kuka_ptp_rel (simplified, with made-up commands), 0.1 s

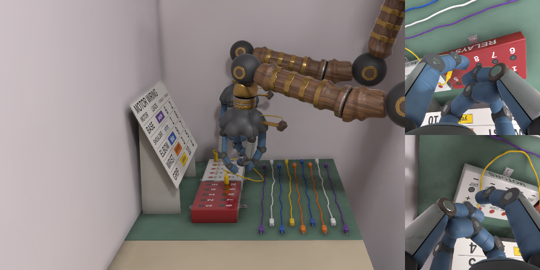R joints 29 14 -21 92 14 -100 -70, 655 -317 125, 10 13 -99, 42 89 16, 0, tips 0 11 160, 20 0 179, 0 -25 113, -19 0 179. L joints 2 13 -25 94 10 -98 -39, 621 27 127, 9 -13 -99, -43 89 -16, 0, tips 0 -10 162, 20 -1 179, 0 25 113, -20 0 179. Torso joints 604. Base. Camera 522 1474 600, 14 -96 -25, -99 -12 -6

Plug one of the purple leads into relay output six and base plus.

R: PTP_REL {A1 0.62, A2 -0.81, A3 -0.66, A4 1.36, A5 -1.12, A6 -1.20, A7 -3.82}
L: PTP_REL {A1 1.48, A2 -0.69, A3 -0.08, A4 1.09, A5 -0.79, A6 -1.77, A7 -5.23}
L: GRIP(0.5)
